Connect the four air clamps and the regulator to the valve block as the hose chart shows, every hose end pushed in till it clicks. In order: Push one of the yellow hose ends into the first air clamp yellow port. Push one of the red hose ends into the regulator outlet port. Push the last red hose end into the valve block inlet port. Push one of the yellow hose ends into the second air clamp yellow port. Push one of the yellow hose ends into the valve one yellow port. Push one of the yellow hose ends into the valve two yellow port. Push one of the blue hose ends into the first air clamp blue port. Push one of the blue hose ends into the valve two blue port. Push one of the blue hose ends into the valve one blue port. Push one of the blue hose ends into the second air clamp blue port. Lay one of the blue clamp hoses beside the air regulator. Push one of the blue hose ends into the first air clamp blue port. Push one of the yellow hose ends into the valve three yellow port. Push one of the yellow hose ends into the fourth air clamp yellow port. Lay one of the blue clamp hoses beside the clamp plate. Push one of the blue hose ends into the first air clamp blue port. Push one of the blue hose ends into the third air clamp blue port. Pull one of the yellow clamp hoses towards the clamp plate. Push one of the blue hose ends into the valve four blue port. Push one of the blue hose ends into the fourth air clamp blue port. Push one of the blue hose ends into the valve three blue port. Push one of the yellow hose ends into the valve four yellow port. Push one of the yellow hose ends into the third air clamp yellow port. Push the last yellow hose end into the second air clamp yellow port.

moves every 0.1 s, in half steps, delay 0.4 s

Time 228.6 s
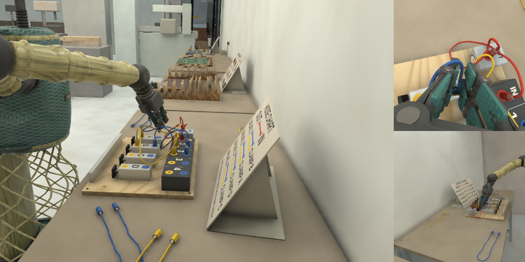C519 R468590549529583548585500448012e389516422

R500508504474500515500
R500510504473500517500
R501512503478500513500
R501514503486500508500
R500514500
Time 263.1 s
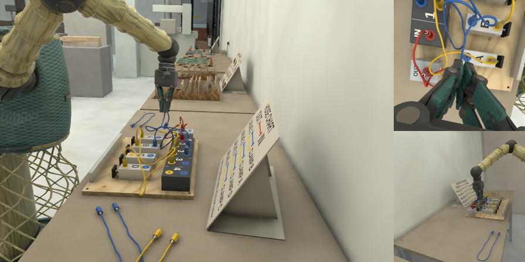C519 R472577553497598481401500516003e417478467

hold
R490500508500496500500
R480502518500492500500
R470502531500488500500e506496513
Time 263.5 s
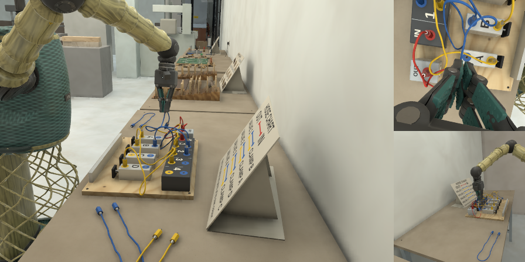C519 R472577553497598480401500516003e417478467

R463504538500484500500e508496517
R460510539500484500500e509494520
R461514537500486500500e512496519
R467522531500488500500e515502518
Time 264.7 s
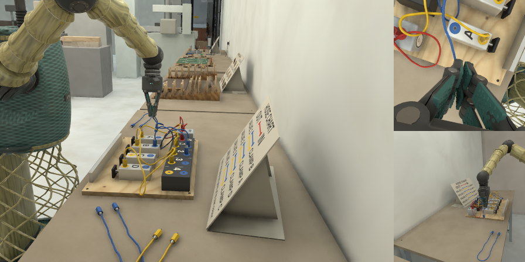C519 R457588567501598480400500495003e424479476

R499516495
hold
hold
hold
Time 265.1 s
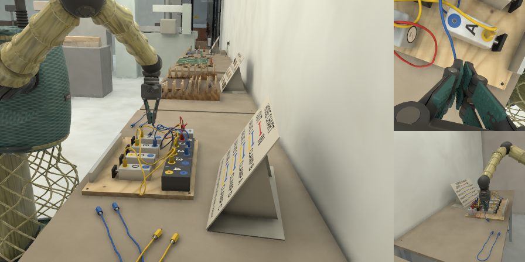C519 R457595567501598480400500494003e426481477

hold
hold
R503506502500496500500
R508514502500492500500e510514499
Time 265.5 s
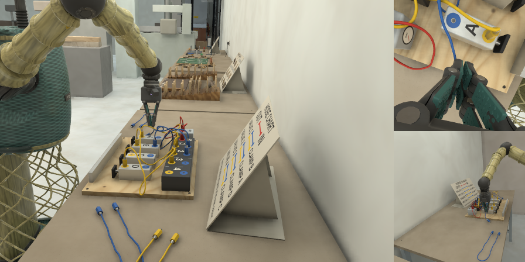C519 R457597566501598480400500494003e426482477

R511522505500488500500
R515526507500486500500
R516528508500484500500
R515528507500484500500
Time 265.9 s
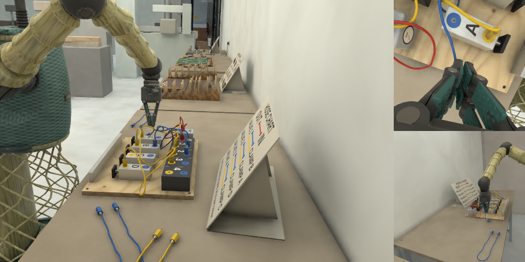C519 R457597566502598480400500493003e426482478

R511522505501486498500e512518500
R508516502501490498519
R503508502500494500500
hold
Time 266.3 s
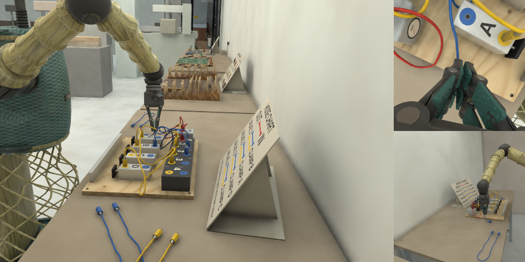C519 R460604568504598480402500481003e431486480

hold
R500498500
R500490500
R499480502500496500500
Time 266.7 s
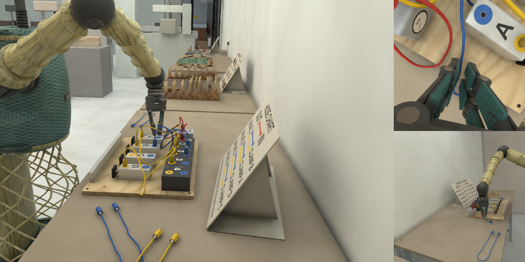C519 R462606568505598480403500475021e432488480

R495474509503478502503
R492474514506458501523e487502478
R490482517506446501500e492512474
R490492520507442504500e497516477
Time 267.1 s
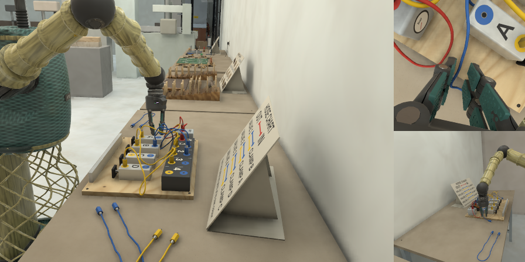C519 R462606568505598480403500475022e431488480

R488496523506440506500e500516484
R488496523506442506500e501518487
R490496520504452505500e503516488
R493498515502466504500e502512492
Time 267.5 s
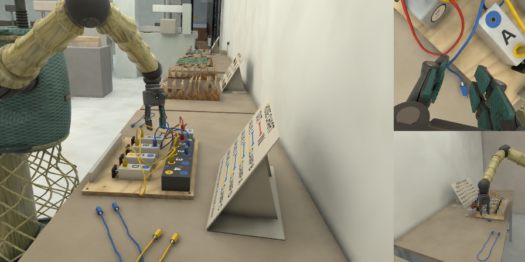C519 R461601571509599486413501450045e429487476

R496500510502482501500
R498500503502494501500
hold
hold
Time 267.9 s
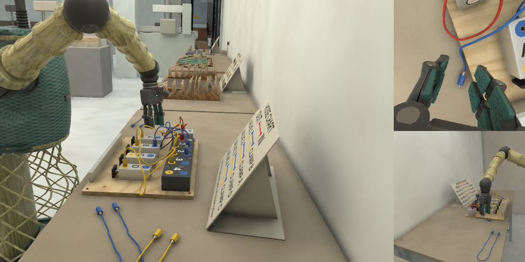C519 R458600575509599493441500419045e429491473

R495506501493506489481
R487512502484510476500
R479516504475514464500e517448590
R475522503469516458500e526450622
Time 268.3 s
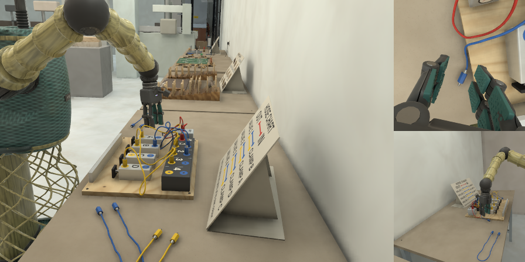C519 R458600576509599495448500414045e429492472

R479528504474514463500
R486530503481512474500
R493528500489506487500
R496526500496502495500
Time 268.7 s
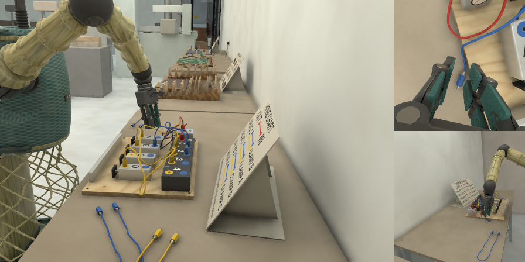C519 R455602576523596484443500418026e431485483

R498520499
R500514500500500500482
hold
hold
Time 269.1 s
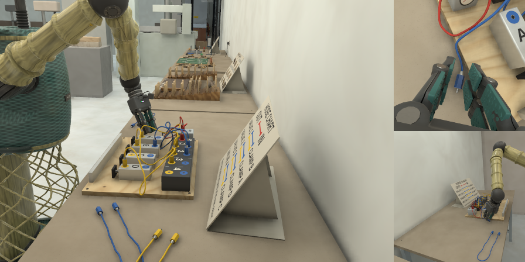C519 R452608577540586468436500423026e437481504

R500500500
hold
hold
R499498509
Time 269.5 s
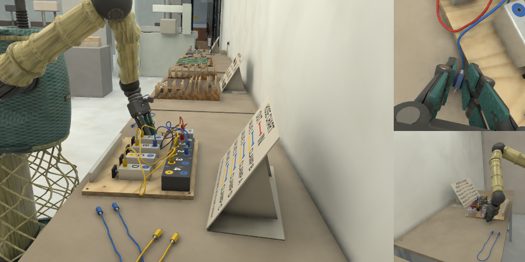C519 R452612576540586467436501423014e438483506

R500498516
R500498523e509506520
R500500526e510508522
R502502524e507506523
R499502521500500500512e505504519
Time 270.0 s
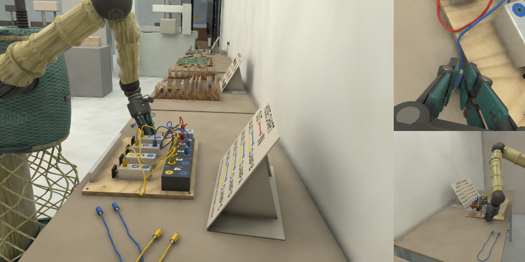C519 R452612577540586468436501423014e438482506

hold
R501500503
hold
R501500498502500501500
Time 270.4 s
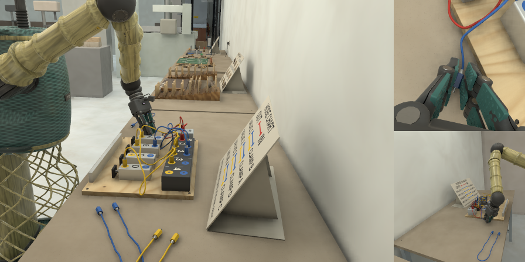C519 R452612582540586467436500423014e440483511

R505500496506500509500
R510502492513500517500
R515504488520500524500
R516506486524500526500
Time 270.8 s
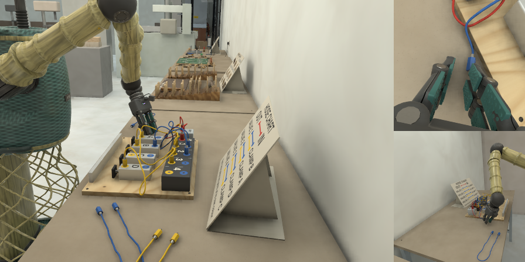C519 R452612583540586467436500423026e440484512

R515506488522500525500e490542405
R513506489518500520481
R510508492512498512500
hold
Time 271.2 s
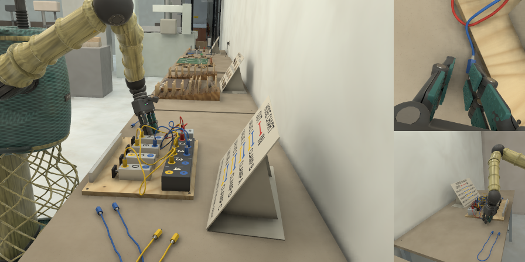C519 R454612582530592475436500423026e439487500

R502506501500500500500
hold
hold
hold
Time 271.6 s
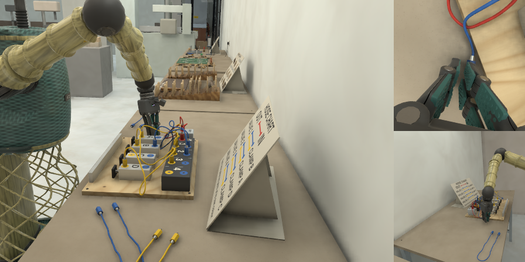C519 R457613580516598487436500423004e437493485

hold
R499498502
hold
hold
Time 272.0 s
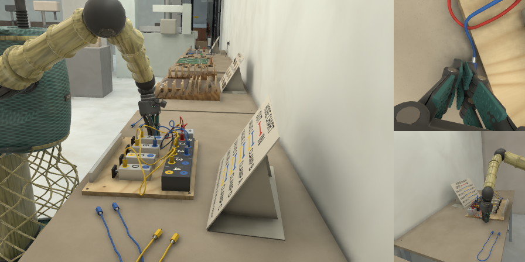C519 R457613580516598487436500423004e437494485

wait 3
R499486502
R500472500502500501516
R505458489504500505500e477490465
R508452475506498509540e471498445
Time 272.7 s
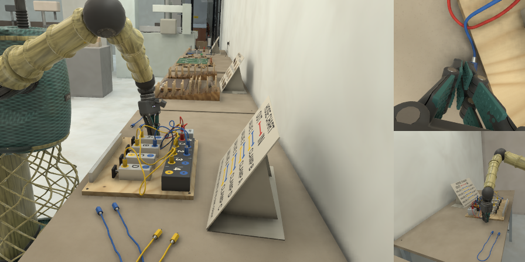C519 R457613580516598487436500423004e437494485

R511458471507498511529e471504440
R510472476508500510500
R507488488
R502496497501500503500
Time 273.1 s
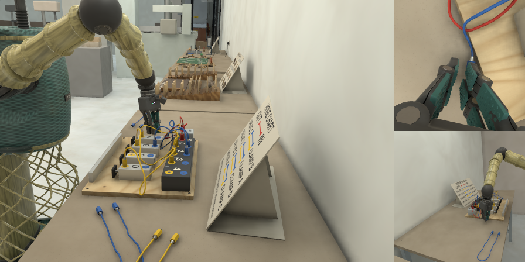C519 R457608579514598489436501423021e435492482

hold
hold
R498504503491496488476
R494510506482490475500
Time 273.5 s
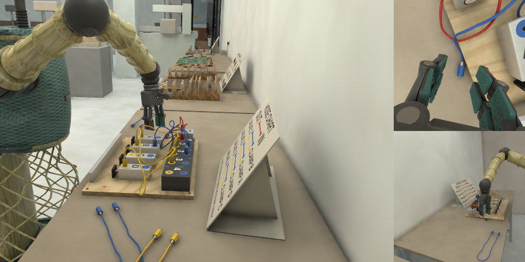C519 R459601574509599494437501423050e430493472

R488516512472484462500e518452589
R485520509467482454500e525452616
R487524506474486463500e526468603
R492524505484490476500e522490572
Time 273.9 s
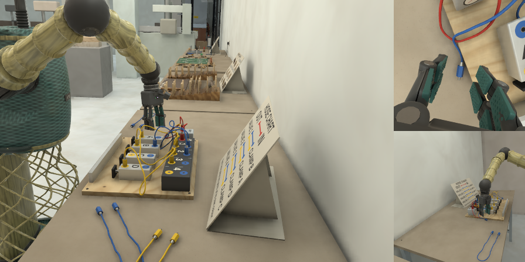C519 R459602574511599492437500422049e430491474

R496524502493496489500
R500522500
R502518501
R504514500
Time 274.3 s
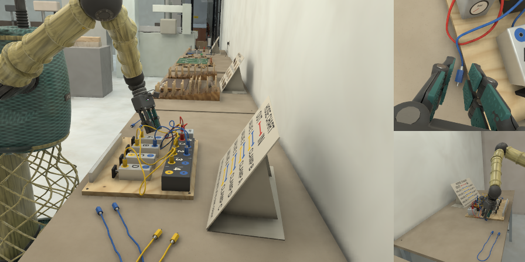C519 R456607576541588475447500415026e436482497

R506508501
R507502500500500500482
hold
hold
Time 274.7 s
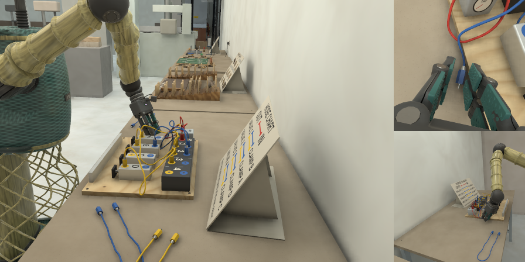C519 R456611576544586473448500414026e437484499

hold
hold
hold
hold
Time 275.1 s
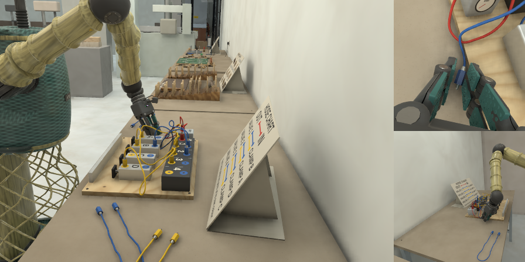C519 R458612576544586473448500414013e438485500

R501494503
R501484503
R501474503
R499468502500498500494e486484484
R492472490500492500500
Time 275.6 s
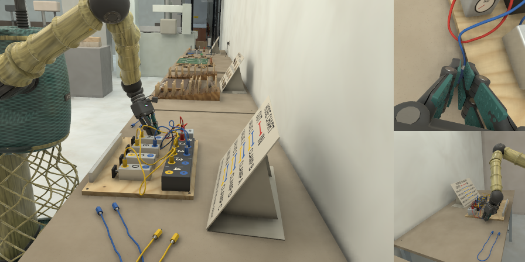C519 R457612576544586473448500414008e438484499

R487482476500486500500
R483492466500482500500
R482496463500480500500
R488498474500486500500
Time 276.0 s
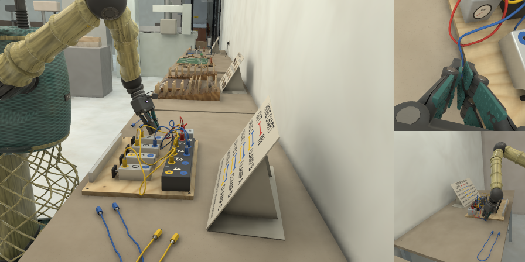C519 R457607576544586474449500414005e435481498

R494500487
hold
hold
R506498509500508500536
